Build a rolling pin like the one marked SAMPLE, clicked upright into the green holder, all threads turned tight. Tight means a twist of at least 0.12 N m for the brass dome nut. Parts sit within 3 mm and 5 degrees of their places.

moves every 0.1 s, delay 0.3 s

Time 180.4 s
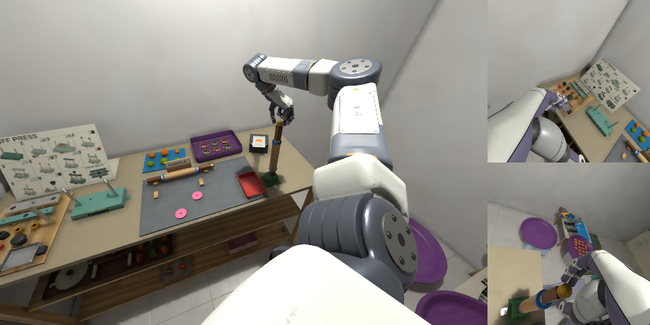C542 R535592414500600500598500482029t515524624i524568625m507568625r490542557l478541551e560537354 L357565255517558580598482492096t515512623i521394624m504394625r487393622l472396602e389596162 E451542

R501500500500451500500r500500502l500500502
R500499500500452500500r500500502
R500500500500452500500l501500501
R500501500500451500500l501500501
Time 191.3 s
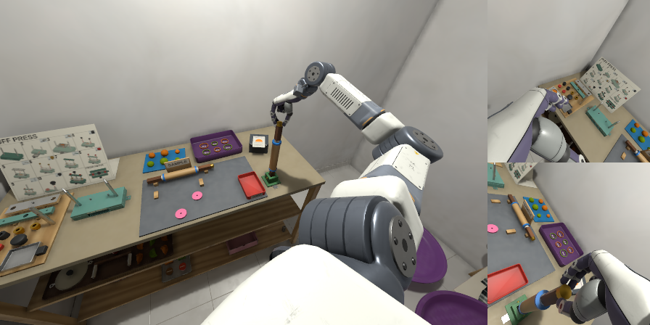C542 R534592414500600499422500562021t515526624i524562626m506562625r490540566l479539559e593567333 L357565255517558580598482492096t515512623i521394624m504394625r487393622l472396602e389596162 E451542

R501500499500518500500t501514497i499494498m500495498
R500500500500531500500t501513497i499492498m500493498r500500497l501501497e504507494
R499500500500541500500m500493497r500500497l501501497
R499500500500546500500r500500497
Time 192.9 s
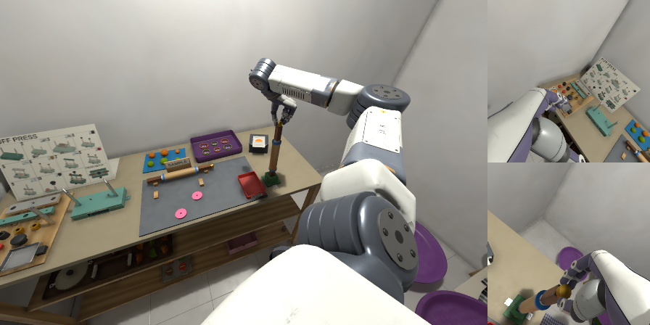C542 R535592414500600500591500542018t514529624i524561626m507561625r490541557l478541551e575548349 L357565255517558580598482492096t515512623i521394624m504394625r487393622l472396602e389596162 E451542

R499499501500523500500
hold
hold
Rt502509497i499494498m499495498r500501500
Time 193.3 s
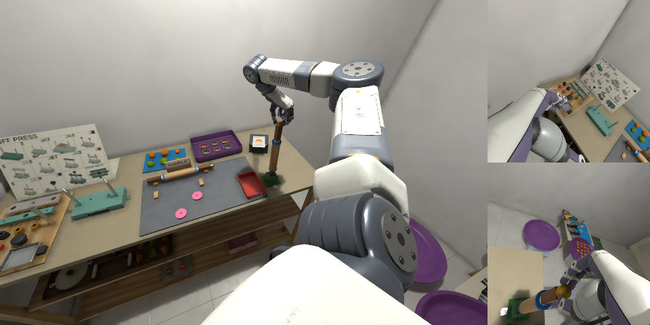C542 R535592414501600500597499476018t515529624i524561626m507562625r490542556l478542551e560538354 L357565255517558580598482492096t515512623i521394624m504394625r487393622l472396602e389596162 E451542

R499500501500499501500t501503499i500498499m500498499
R499500501500496501500t500499500i500501500m500501500r500499500
R499500500500492501500t500497500i500503500m501503500r500499500
R500501500500481501500t500495500i500505500m500505500
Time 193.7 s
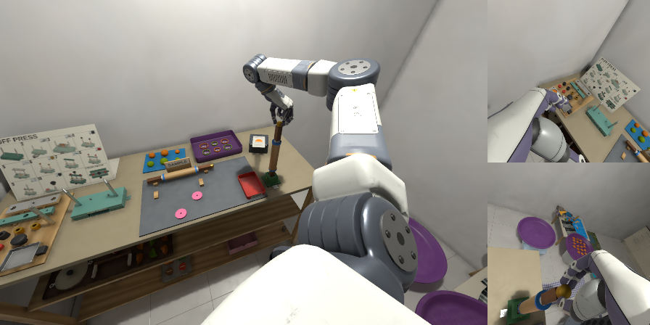C542 R535592414501600500596500473018t515529624i524561626m506562625r490542556l478542551e558537355 L357565255517558580598482492096t515512623i521394624m504394625r487393622l472396602e389596162 E451542

R500501500500469500500t500494500i499509500m500507500r500500503l501498502e524513493
R500501500500460500500t500498500i499506500m500506500r500499504l501498505
R500500500500455501500i499502500m500503500r500499507l500499504e538529485
R500499500500451501500m499500500l500499503
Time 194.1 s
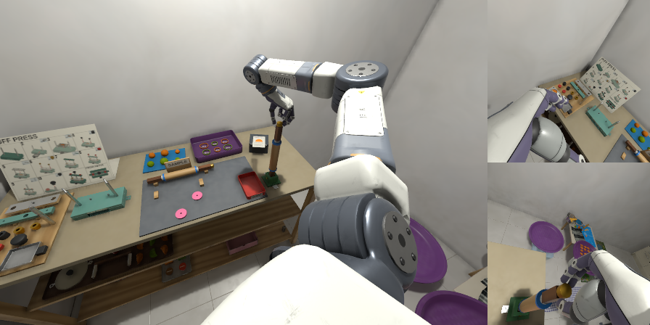C542 R535592414500600500600501494027t515525624i525566626m507567625r490542556l478541551e562538354 L357565255517558580598482492096t515512623i521394624m504394625r487393622l472396602e389596162 E451542

R502500500500451500500m500499500r500500504l500500503
R500500500501452500500m500499500l500500503
R500500500501452500500r500500502l500500503
R500500500500452500500e526533475
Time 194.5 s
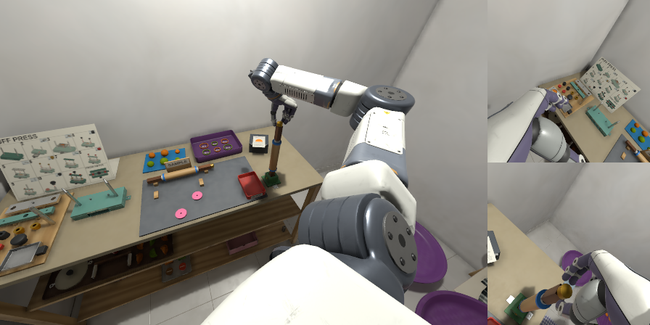C542 R534592414499600500587501550032t515523624i524570626m506571625r490540563l478539555e577548348 L357565255517558580598482492096t515512623i521394624m504394625r487393622l472396602e389596162 E451542

R500501499500451500500
R500501499500451501500
R501501500500452501500e510520485
R500501500500451501500
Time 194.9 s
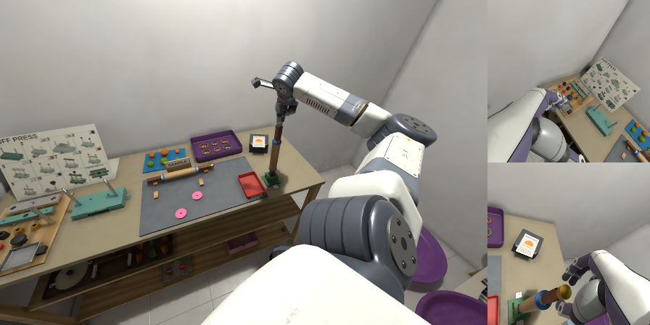C542 R534591414499600499524501597032t515523624i523570626m506570625r490540566l478539559e590561338 L357565255517558580598482492096t515512623i521394624m504394625r487393622l472396602e389596162 E451542

R500501501500452501500t500505500i500493500m500495500e500507498
R500500501501457500500
R500500500501463500500t500505500i500493499m500495500
R500500500500477500500t500499500i500493499m500495500
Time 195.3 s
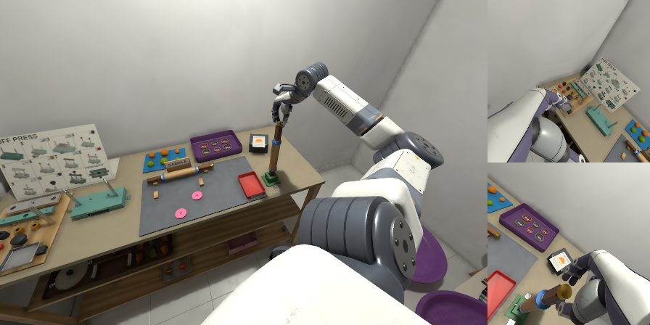C542 R534592414499600499454500589031t515524624i523570626m506570625r490540566l478539559e594570332 L357565255517558580598482492096t515512623i521394624m504394625r487393622l472396602e389596162 E451542

R500500500500491500500t500499500i500494500m500495500
Ri500499500m500495500
R501500500500501500500
R501501500500503500500t500507499i499496499m500498499
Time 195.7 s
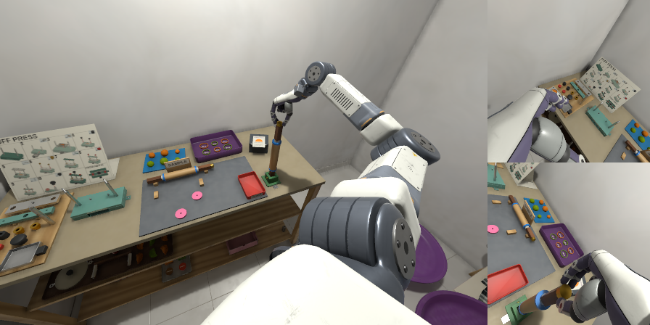C542 R534592414499600499421500561021t515526625i524561626m506563626r490540566l478539559e593568333 L357565255517558580598482492096t515512623i521394624m504394625r487393622l472396602e389596162 E451542

R501501500500506500500t501511497i499493498m500496497r500500497l501501498
R501500500500518500500t500509498
R500500500499531500500t501509498r500500497l501501497e504509493
R500500499499541500500r500500497
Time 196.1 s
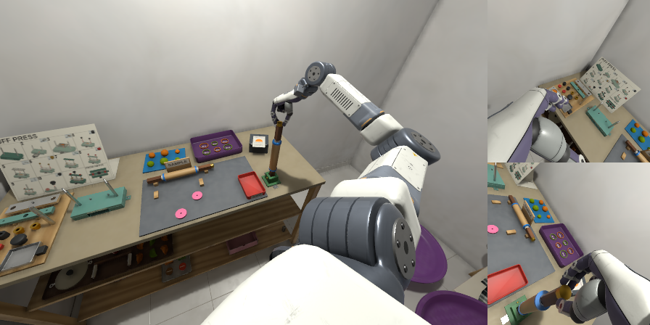C542 R534592414499600500422500563019t515527625i524561626m506561626r490540566l478539559e593568333 L357565255517558580598482492096t515512623i521394624m504394625r487393622l472396602e389596162 E451542

R500500499500546499500t502510498m499495498r500500497l500500498
R500500500500548499500t503511498i499493498m499494498r500500497l500500498
R500500500500548500500t503512497m499493497r500500497l500500498e491485513
R500500500500548500500i498492498l500501498
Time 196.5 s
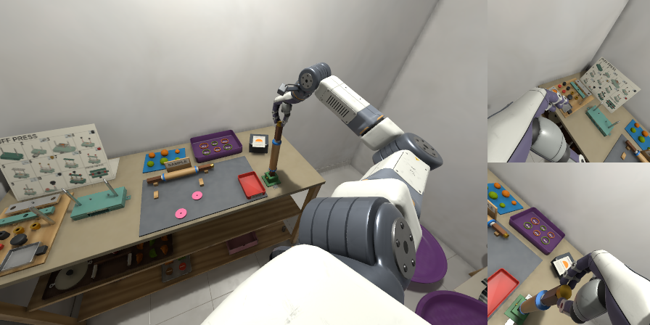C542 R535592414499600499452500588018t514528624i524560626m507562625r490541562l479540556e594570331 L357565255517558580598482492096t515512623i521394624m504394625r487393622l472396602e389596162 E451542

R499500500500549500500r500501498l500501498
R499500500499549500500i498492497m500494498l500501498
R499500500499549500500r499501498
R499500500499549499500
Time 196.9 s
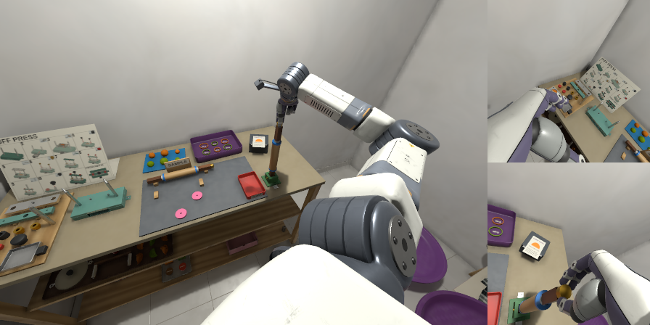C542 R535592414499600500529500596017t515528624i524560626m505561625r490541558l479541553e591564336 L357565255517558580598482492096t515512623i521394624m504394625r487393622l472396602e389596162 E451542

R499500499499549499500
R499500500499549500500r500502499e462473520
R499500500499548500500
R498500500499544500500e463475513
